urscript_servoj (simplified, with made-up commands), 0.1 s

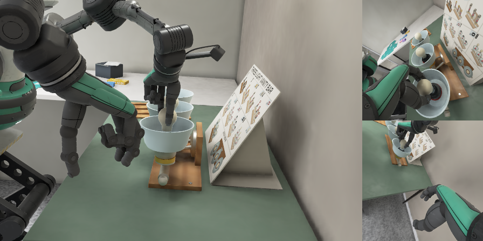R joints 112 100 -74 104 116 -83 -35, 424 -441 232, 1 -1 -100, 74 67 0, 62, tips 14 8 124, 23 85 125, 6 85 126, -10 40 66, -22 39 60. L joints 135 -15 -121 57 125 -114 160, 499 -43 180, -1 0 -100, 21 -98 0, 35, tips 15 -20 124, 24 -71 125, 6 -70 125, -10 -40 65, -21 -39 59. Torso joints 156. Base. Camera 534 -945 457, 0 95 -30, 100 2 6
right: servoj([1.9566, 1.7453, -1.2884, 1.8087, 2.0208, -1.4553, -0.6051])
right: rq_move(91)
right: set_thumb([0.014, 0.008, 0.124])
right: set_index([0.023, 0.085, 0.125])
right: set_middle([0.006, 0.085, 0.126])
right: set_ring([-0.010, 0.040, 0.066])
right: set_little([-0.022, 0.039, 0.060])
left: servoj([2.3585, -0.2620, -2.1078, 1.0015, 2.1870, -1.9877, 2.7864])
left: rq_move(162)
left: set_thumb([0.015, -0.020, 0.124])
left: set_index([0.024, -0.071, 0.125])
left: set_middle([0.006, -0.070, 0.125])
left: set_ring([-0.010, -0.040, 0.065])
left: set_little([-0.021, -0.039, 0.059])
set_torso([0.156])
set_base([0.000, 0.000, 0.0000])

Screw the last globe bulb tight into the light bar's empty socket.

right: set_thumb([0.015, 0.008, 0.124])
right: set_ring([-0.010, 0.041, 0.065])
right: set_little([-0.021, 0.039, 0.060])
left: servoj([2.3147, -0.1193, -1.9055, 1.2603, 1.8407, -1.9431, 2.5587])
left: rq_move(205)
left: set_thumb([0.016, -0.032, 0.122])
left: set_index([0.023, -0.063, 0.124])
left: set_middle([0.006, -0.064, 0.123])
left: set_ring([-0.010, -0.040, 0.062])
left: set_little([-0.020, -0.040, 0.056])
